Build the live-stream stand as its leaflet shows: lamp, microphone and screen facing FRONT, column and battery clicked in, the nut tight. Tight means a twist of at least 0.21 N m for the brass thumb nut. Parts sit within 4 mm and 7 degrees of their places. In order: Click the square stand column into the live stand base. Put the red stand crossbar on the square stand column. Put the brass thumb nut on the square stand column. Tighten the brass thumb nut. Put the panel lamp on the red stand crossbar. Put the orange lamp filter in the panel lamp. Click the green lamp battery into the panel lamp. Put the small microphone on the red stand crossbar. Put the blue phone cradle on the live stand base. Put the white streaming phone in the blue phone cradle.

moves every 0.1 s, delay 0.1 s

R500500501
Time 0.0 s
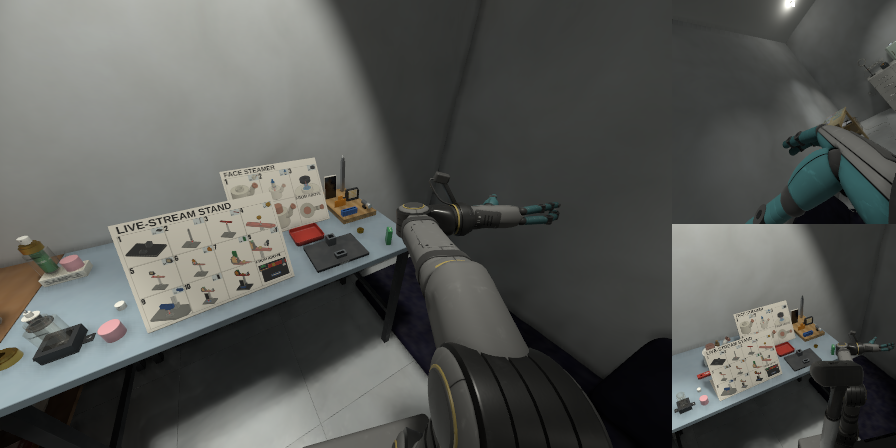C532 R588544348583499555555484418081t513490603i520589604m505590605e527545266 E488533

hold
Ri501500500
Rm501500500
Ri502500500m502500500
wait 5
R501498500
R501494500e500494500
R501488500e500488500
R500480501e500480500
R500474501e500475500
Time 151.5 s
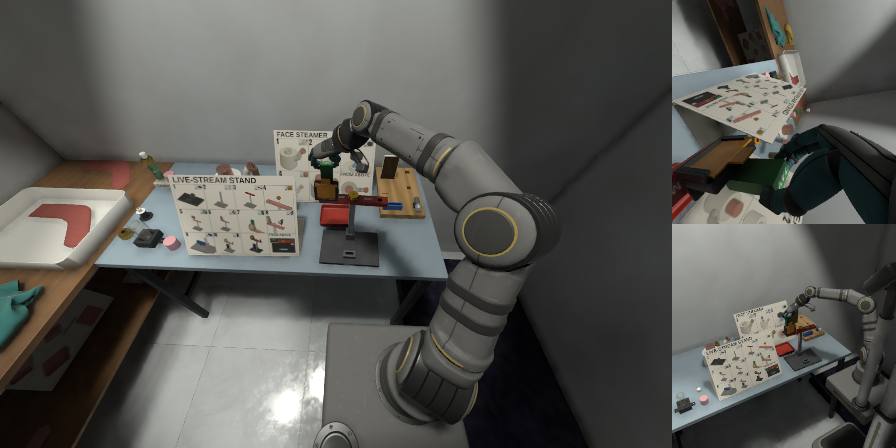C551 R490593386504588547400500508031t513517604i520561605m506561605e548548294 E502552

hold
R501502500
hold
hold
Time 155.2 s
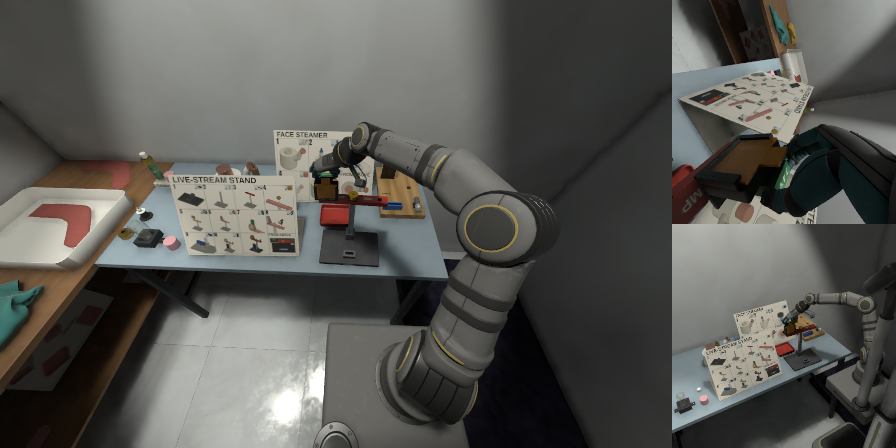C551 R490603386503588547400499508030t511517604i519560605m505560605e550549296 E502552

hold
hold
Rt502530489i499486496
hold
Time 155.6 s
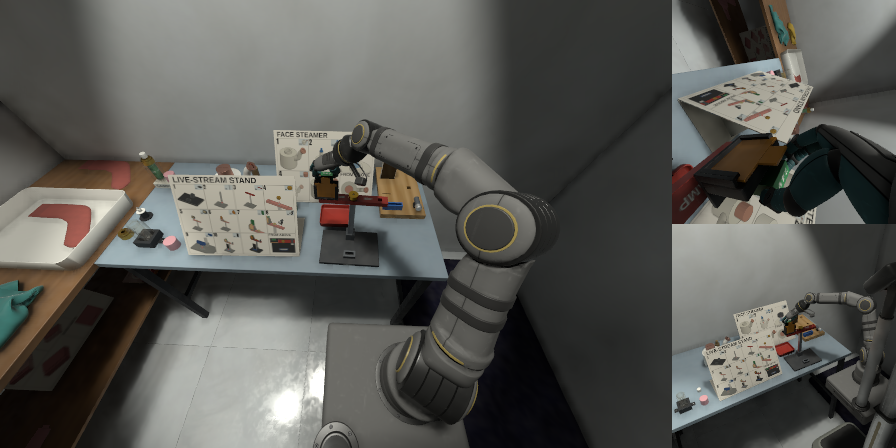C551 R490602386503588547400500508030t513517604i520560605m505560605e550549295 E502552

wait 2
R501501500t501523493i499489497m500489496
R502503499t500508499i500496500m500496499
R502504500t500499500i500501500m500501500
Rt500499500i500501500
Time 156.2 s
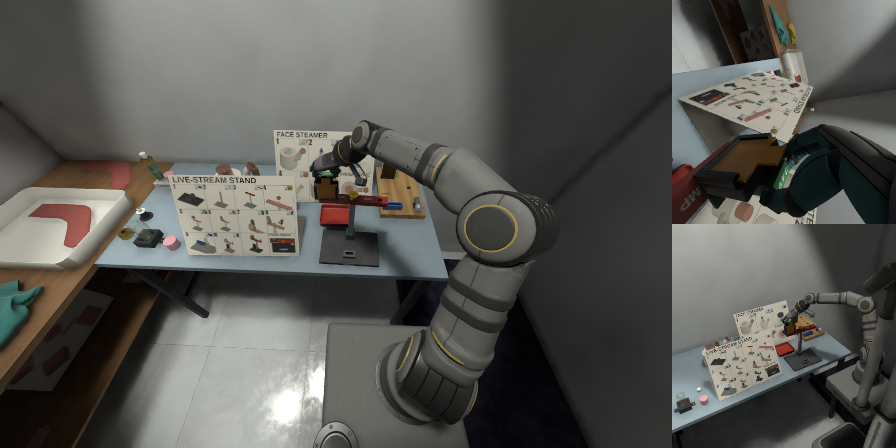C551 R490603386503588547400500507032t512516605i520561605m505561605e550549295 E502552

Rt500499500i500502500m500502500
R501499500t500498500i500502500m500502500
R501491500t500494500i500506500m500505500
R501482500499501500500t500497500m500503500
R501472500499504500500t500497500i500507500m500504500
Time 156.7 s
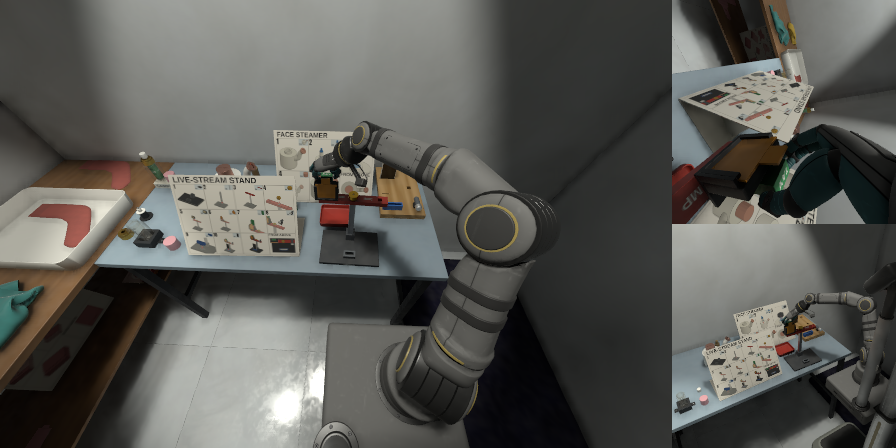C551 R490603386503588547400500508036t512514605i520563605m505564606e550549296 E502552

R503468500497508500500i500502500m500502500
R505470501496514501500
R508475501494519501500i500498500
R512481502493522502500
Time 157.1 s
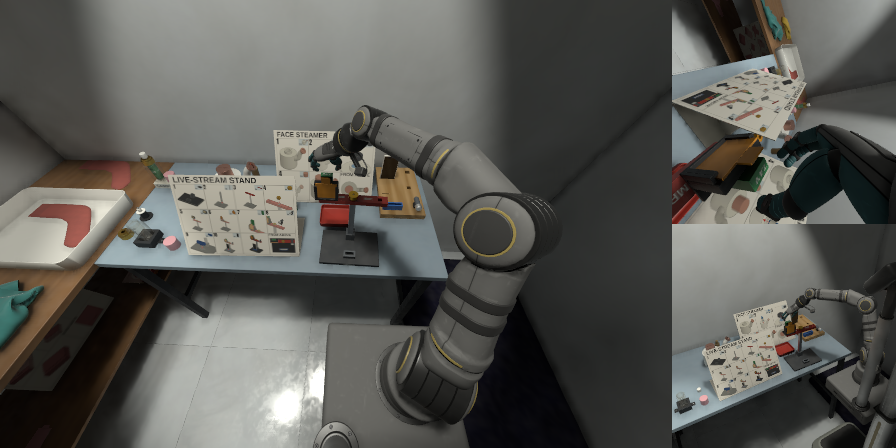C551 R491594386506589545401500515045t512511605i520569605m505568606e547547293 E502552

R514485503493524502500i500499500
R517488503493525503500
R519491504493525503500
R521493504493525503500
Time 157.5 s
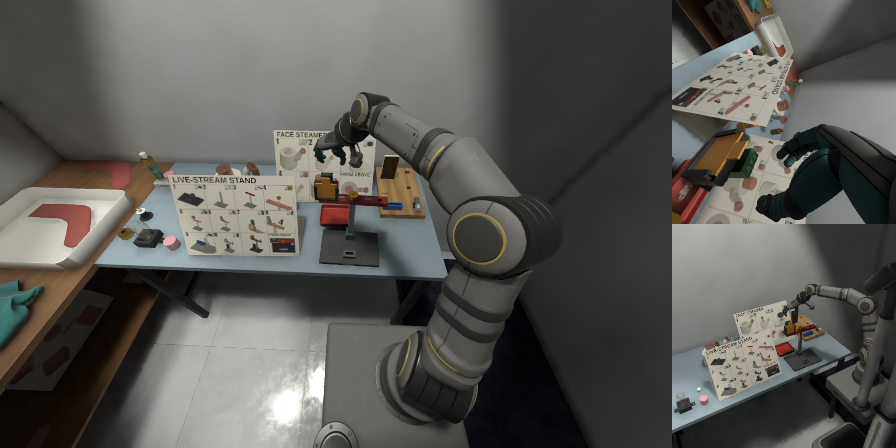C551 R495589386514593535408500539045t512511605i520568605m505568606e543545290 E502552

R522496505494525504500
R523498505494525504500
R524499505494525505500
R526501506495525505500
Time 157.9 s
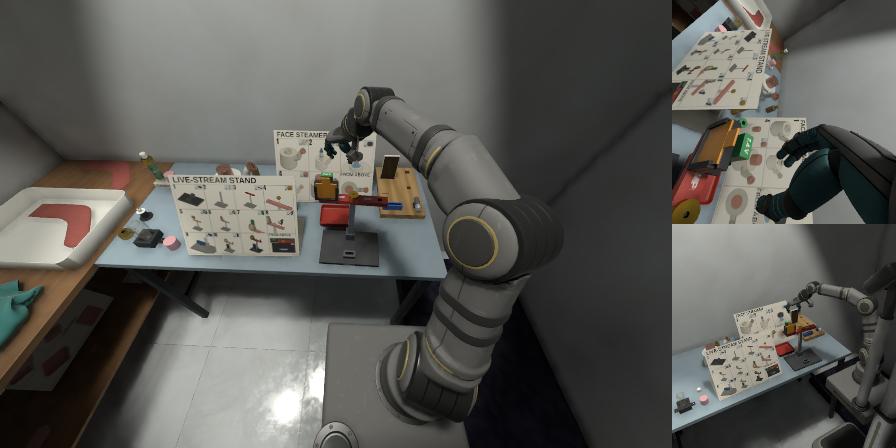C551 R501587387518595525420500560045t512511605i520568605m505568606e541544288 E502552

R526502506495525506500
R527505506495525506500
R527506506496524506500
R528508507496524506500
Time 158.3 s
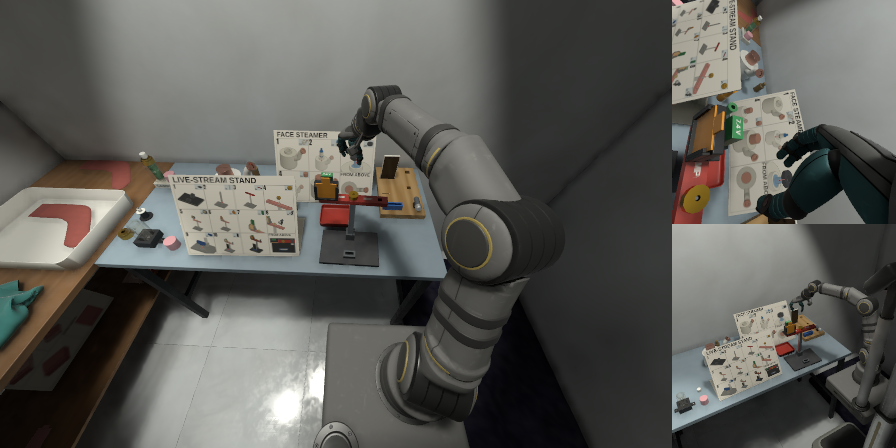C551 R508588389518597514439500579045t512511605i520568605m505568606e540544288 E502552

R529508507497525506500
R529510508497525507500
R529511508498525507500
R529513508498525508500
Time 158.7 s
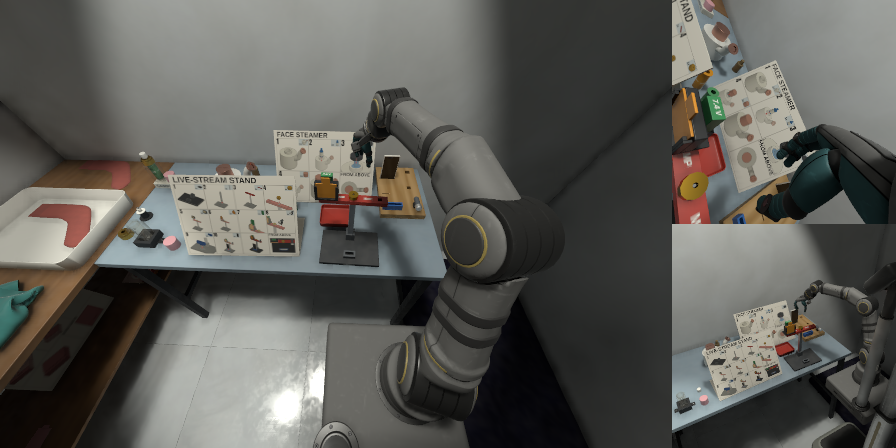C551 R517590390514599506462500593045t512511605i520568605m505568606e540544288 E502552

R530514508499525507500
R530515508499525508500
R530515508500525507500
R529517508500524507500
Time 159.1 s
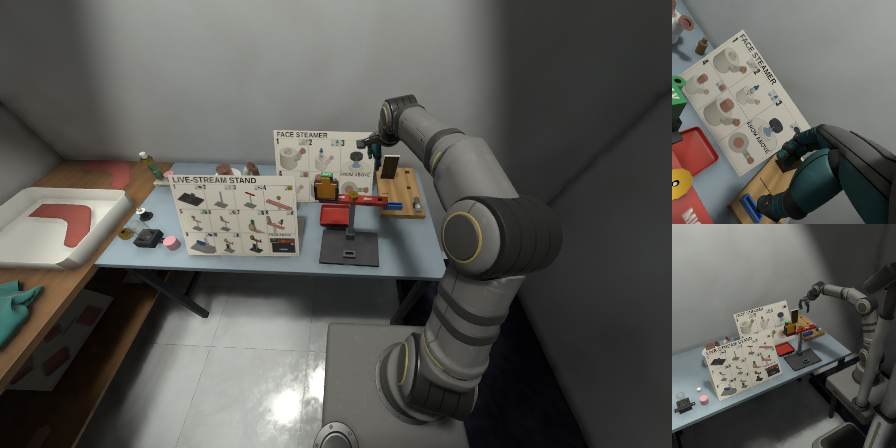C551 R527595393505600501492500600045t512511605i520568605m505568606e541545289 E502552

R529518509501524507500
R529519509501524507500
R530520509502525508500
R529521509502525507500
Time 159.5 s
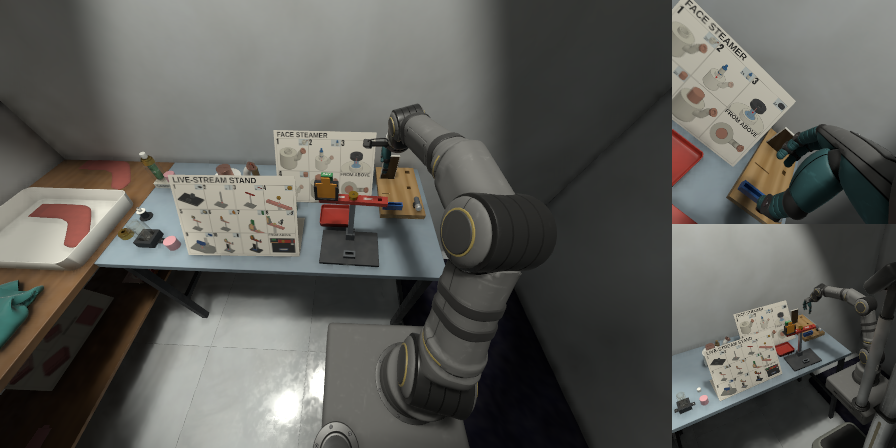C551 R536601395497600501519500598045t512511605i520568605m505568606e541546291 E502552

R529522509503525507500
R529524509503525507500
R528525510504525507500
R529527510504525506500
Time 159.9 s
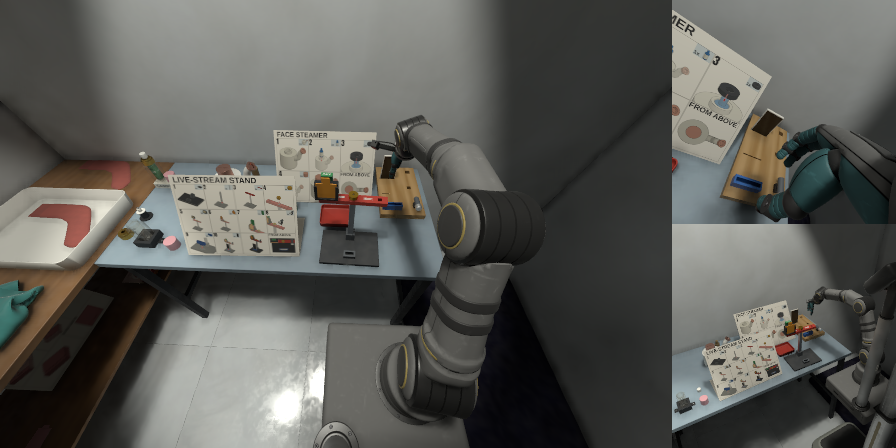C551 R543607398490599504542500591045t512511605i520568605m505568606e541547294 E502552

R528527510505525506500
R528529510505525505500
R527529510506525505500
R527531511506524505500
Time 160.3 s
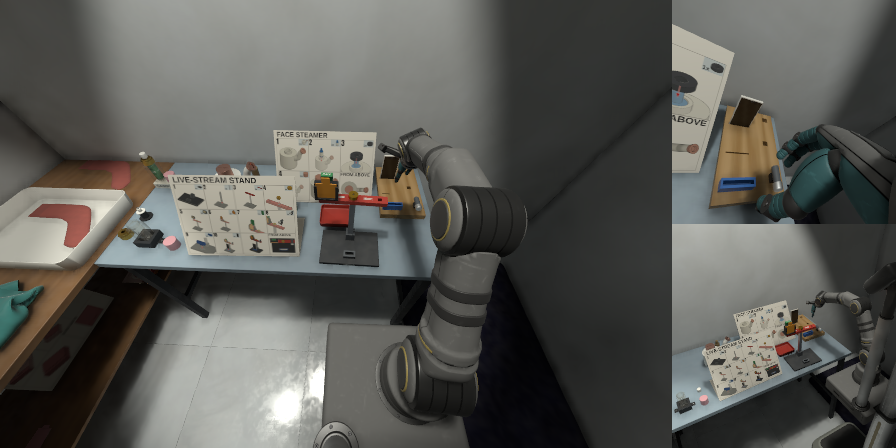C551 R553616402485598513568500573045t512511605i520568605m505568606e540550299 E502552

R527532511506525504500
R528534512506525504500e496519523
R527535513507525503500e495523525
R528537513507525503500
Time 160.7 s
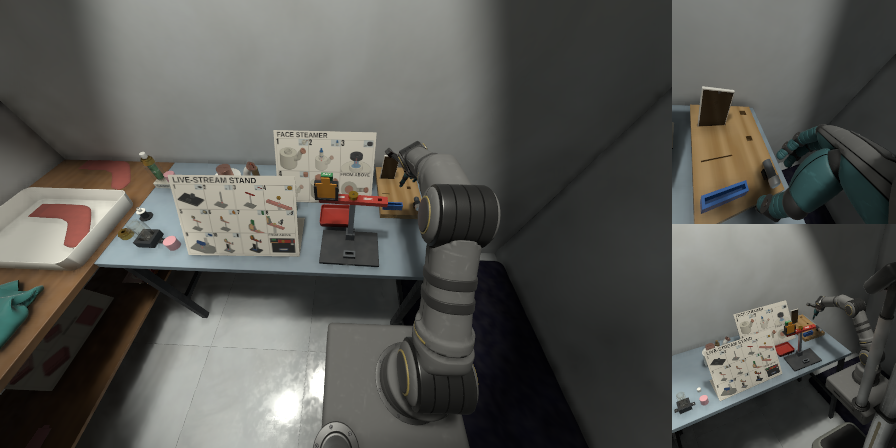C551 R561626406485596523585501553045t512511605i520568605m505568606e539555305 E502552

R529539514508524503500
R530540515508524502500
R531542515508524502500
R531543516508524501500
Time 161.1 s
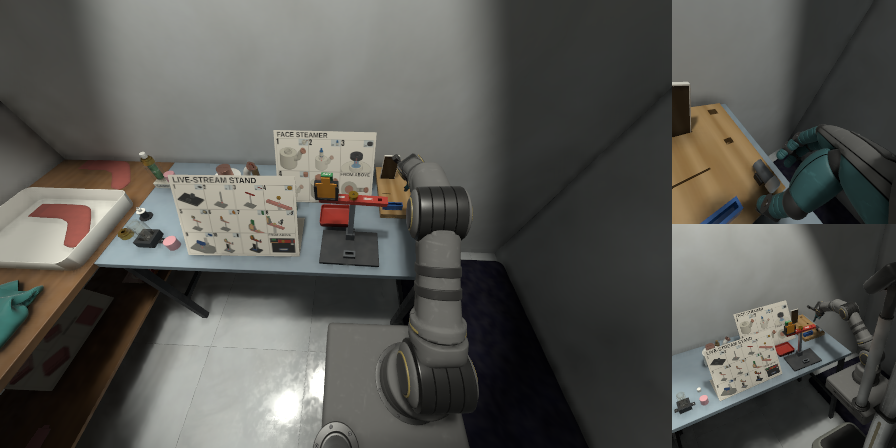C551 R571638410489593534596501528045t512511605i520568605m505568606e538564314 E502552

R532542516507524500500
R528536514506520500500
R522528511505515500500
R513517506503509500500
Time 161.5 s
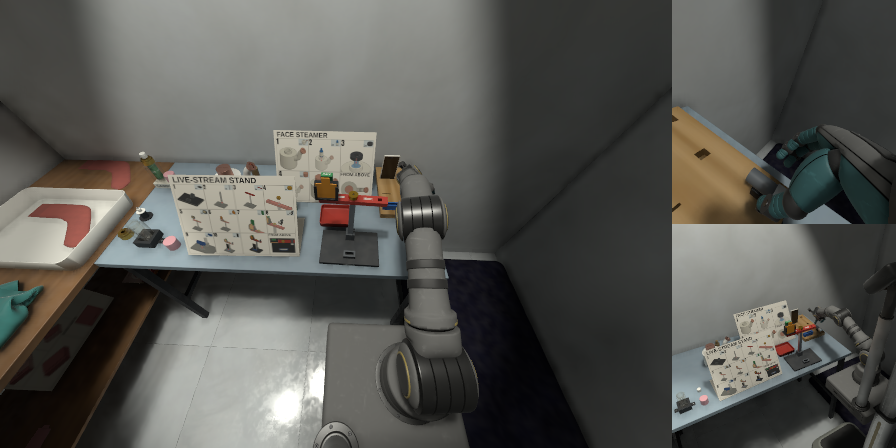C551 R581651415498590543600500503045t512511605i520568605m505568606e538579322 E502552

hold
hold
hold
hold
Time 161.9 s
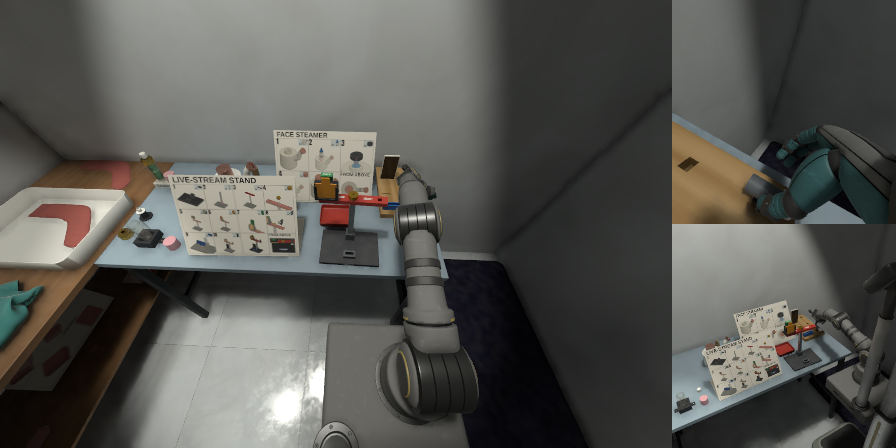C551 R584656417502589545600501495045t512511605i520568605m505568606e539585325 E502552

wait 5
R500506501501500500500t501505500i500496500m500495500
R500513501t501504500i500498500m500498500
R500520501t500502500m500498500
R500522501t500504500i500495500m500495500
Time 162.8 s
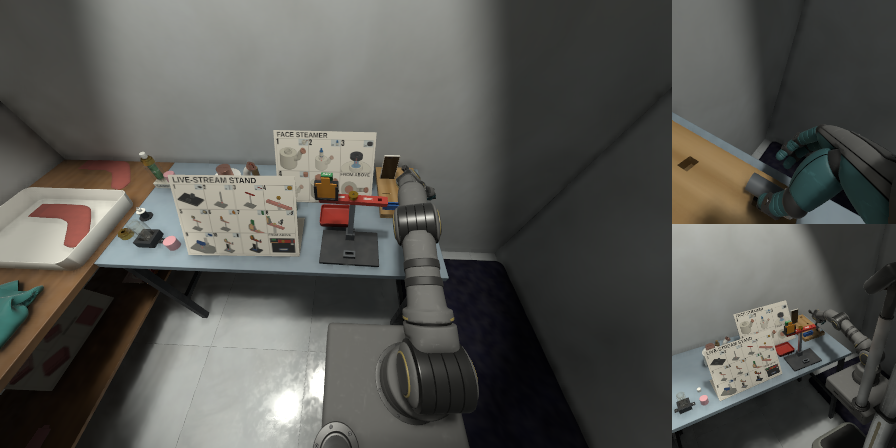C551 R584657417502589545600500495039t513513605i520565605m505565606e538586325 E502552

R500520500t500504500
R501515500t500504500i500495500m500494500
R501509500t500504500i500495500m500494500
Rt500504500i500495500m500494500
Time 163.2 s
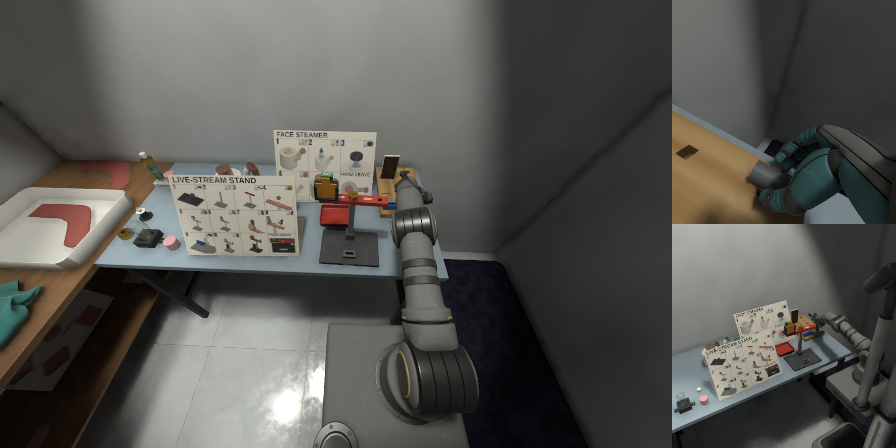C551 R584664417502589546600500495031t513517605i520561605m505560606e538590326 E502552

Rt500505500i500495500m500494500
Rt500505500i500495500m500494500
Rt500505500i500495500m500494500
Rt500500499i500495500m500499499
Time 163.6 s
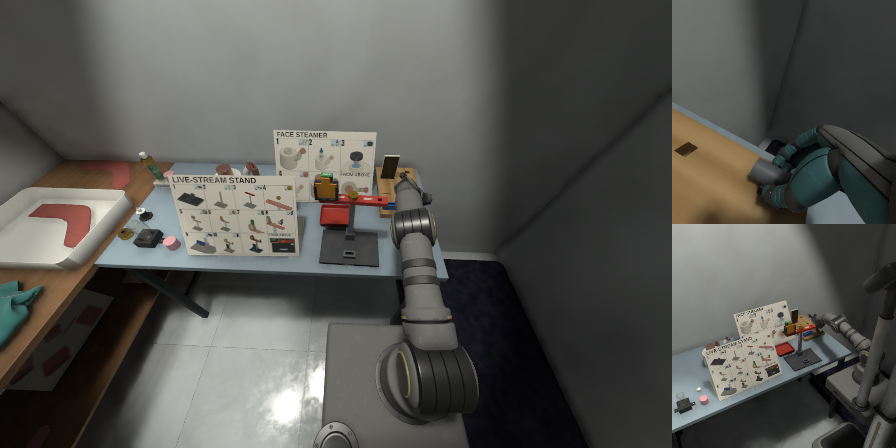C551 R584665418502589546600500495021t513521605i520556605m505554606e539591326 E502552

Rt500503499i500499500m500498499
Rt500509498i500498499m500496498
R500498500t501515496i499496498m500493497
R500496500t501516496i499494498m500492497
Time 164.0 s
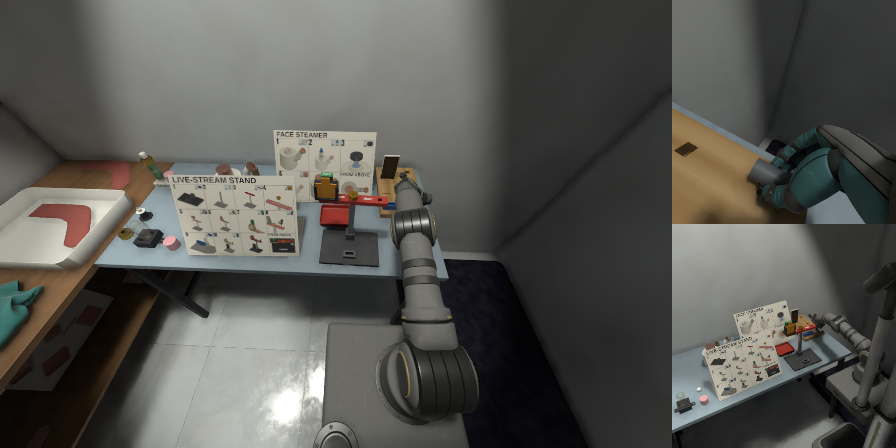C551 R584665418502589546600500495019t513522604i520553606m505552606e539591326 E502552

R500493500
R500489500t501514496
R500486499
R500484499
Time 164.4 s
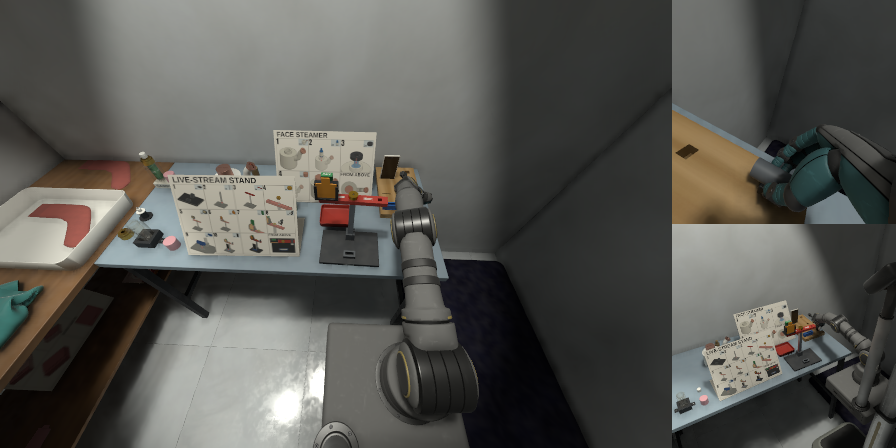C551 R584664418502589546600500495017t513523604i520553605m505552606e538590326 E502552

R501483500
R501485500
R501489500
hold
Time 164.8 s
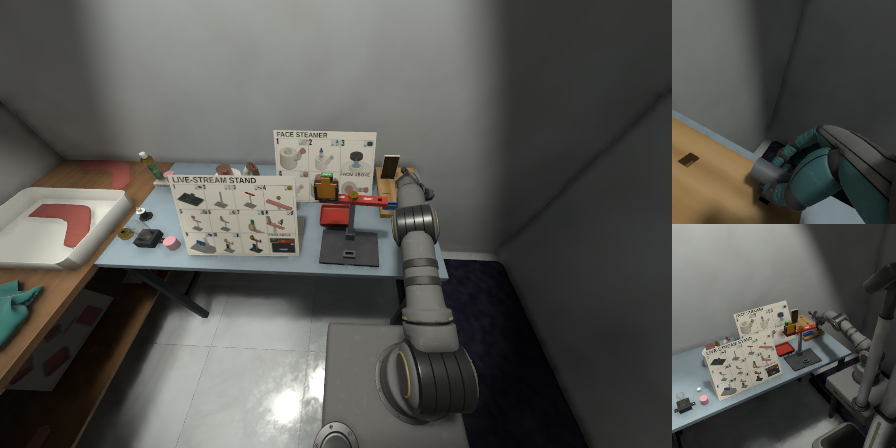C551 R584658418502589546600500495017t513523604i520553605m505552606e538587325 E502552

hold
hold
hold
R496492497
R492484493
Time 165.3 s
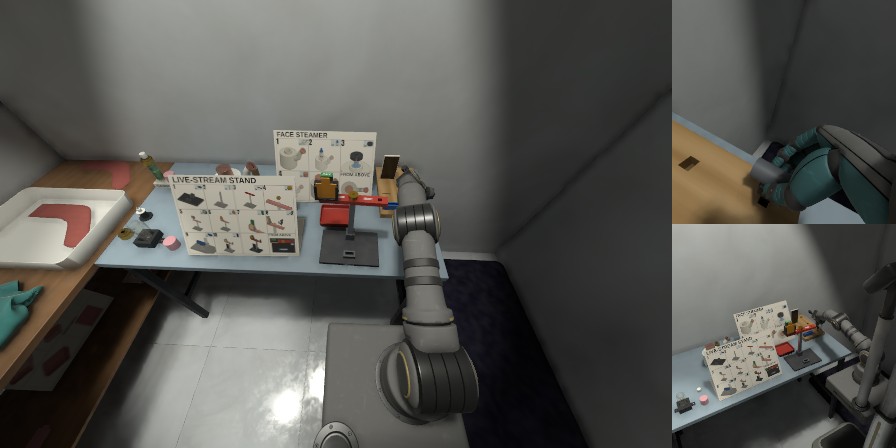C551 R584657418502589546600500495017t513523604i520553605m505552606e538586325 E502552

R484471487
R478460482
R473451478
R471445476
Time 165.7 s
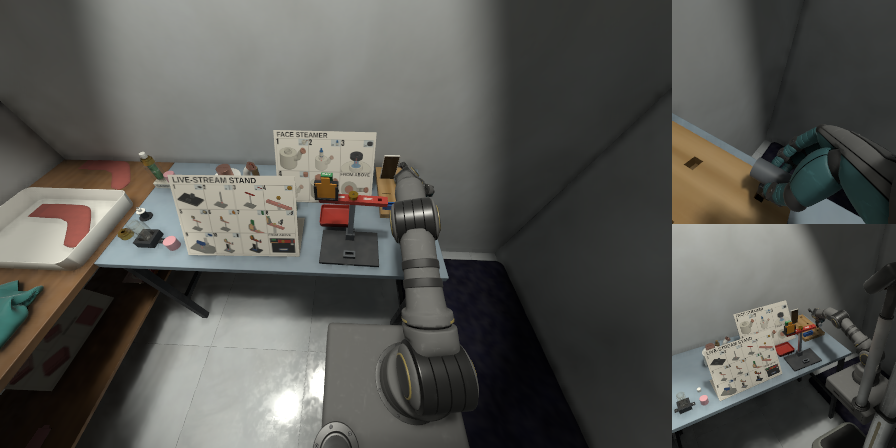C551 R580650414502589546600500495017t513523604i520553605m505552606e535578322 E502552

R470443474
R469442473e489455464
R467443471
R466445469
